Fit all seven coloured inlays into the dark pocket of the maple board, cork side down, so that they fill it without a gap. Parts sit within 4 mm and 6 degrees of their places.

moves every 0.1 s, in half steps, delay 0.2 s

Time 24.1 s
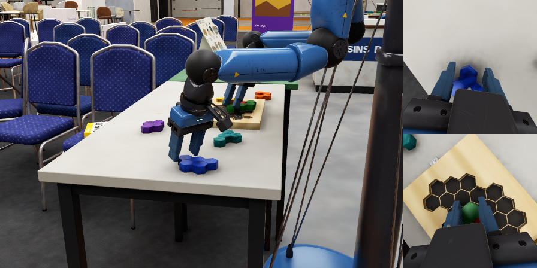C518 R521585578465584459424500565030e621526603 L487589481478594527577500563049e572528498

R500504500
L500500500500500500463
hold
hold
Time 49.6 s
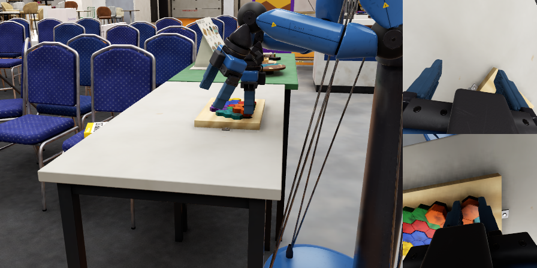C518 R535586562500600500481500402030e603528604 L504563521456588514467469589094e605522489

R500508500
R500506500
R500502500
hold
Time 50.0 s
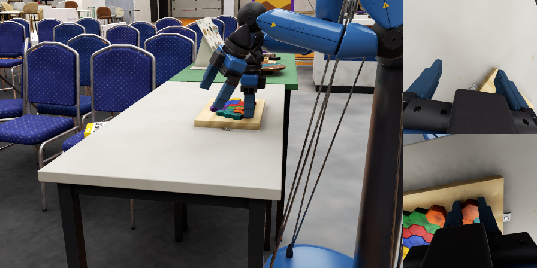C518 R535588562500600500481500402030e603528604 L504563521456588514467469589094e605522489

hold
R500500500500500500510
R500500500500500500508
hold
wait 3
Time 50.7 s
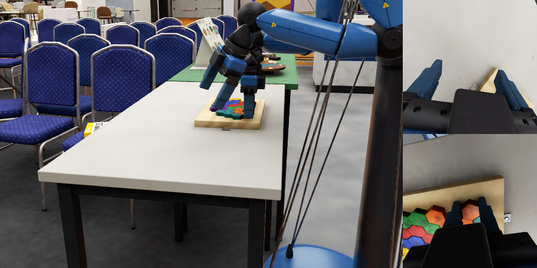C518 R535588562500600500481500402038e603528604 L504563521456588514467469589094e605522489

R500494500
R502482499
R500466500499500503500
R498448501499504507500
R495434504495510515540
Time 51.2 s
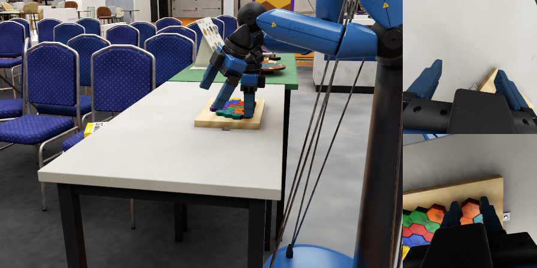C518 R535585562499600500481500402038e603528604 L504563521456588514467469589094e605522489

R494426511493514525540
R492434527491518532540
R489450548489520532540
R489466569488522529539
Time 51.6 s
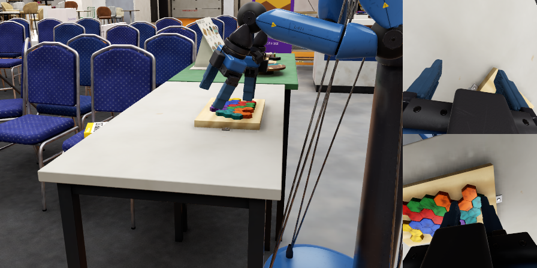C518 R533570563485599496474492404048e611528609 L504563521456588514467469589094e605522489

R487478585488522524500
R489488584491520521500 L500500500
R490496571492520518500
R491498553493516516500
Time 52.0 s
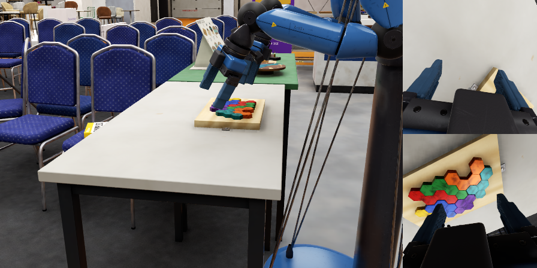C518 R531564577466594492463479409094e623525612 L504563521456588514467469589094e605522489

R495498535496512510500
R499500518498508505500
hold
L500500500
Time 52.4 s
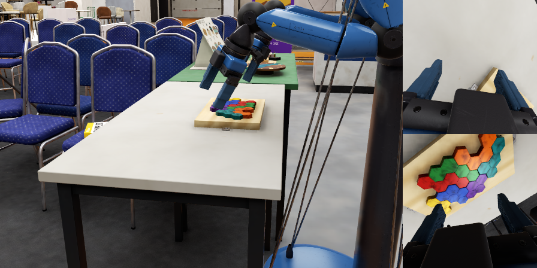C518 R530563590454589492455469416094e634522609 L504563521456588514467469589094e605522489

hold
hold
hold
hold
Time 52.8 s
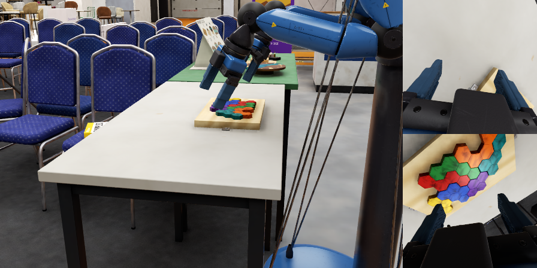C518 R530563590454589492454469417094e635522609 L504563521456588514467469589094e605522489

hold
hold
hold
hold
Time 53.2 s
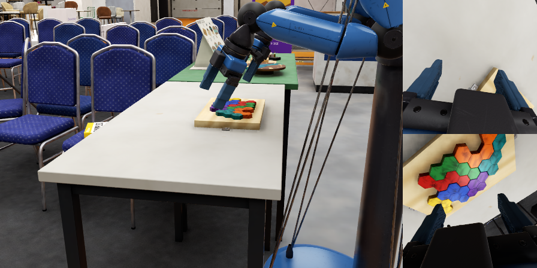C518 R530563590454589492454469417094e634522609 L504563521456588514467469589094e605522489

done
